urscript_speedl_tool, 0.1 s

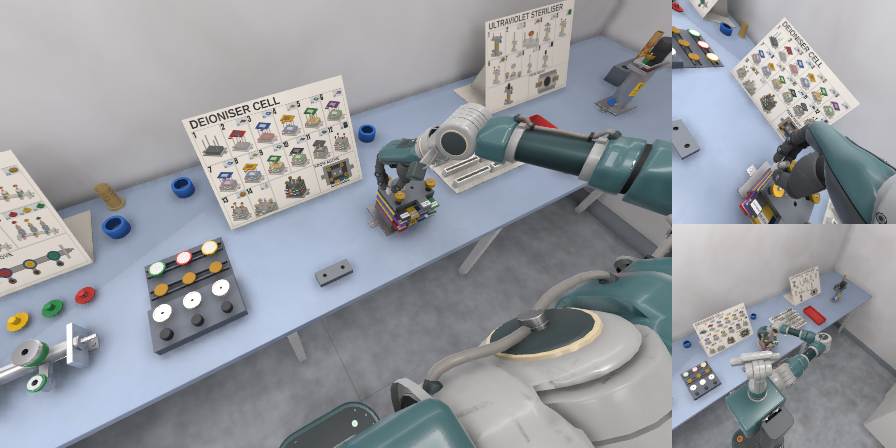R 120 521 469, 0 100 1, -75 -1 66, 7, tips 15 34 124, 24 56 125, 6 56 125, -10 42 56, -22 42 51. Base. Head -27 55. Camera 714, 0 82 57, 100 0 0

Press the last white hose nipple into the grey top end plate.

speedl(in_tool([-0.218, -0.022, -0.026, -0.01, 0.00, -0.14]), a=5)
rq_move(255)
set_thumb([0.000, 0.000, 0.000])
set_index([0.000, 0.000, 0.000])
set_middle([0.000, 0.000, 0.000])
set_ring([0.000, 0.000, 0.000])
set_little([0.000, 0.000, 0.000])
set_base([0.000, 0.000, 0.00])
set_head([0.00, 0.00])
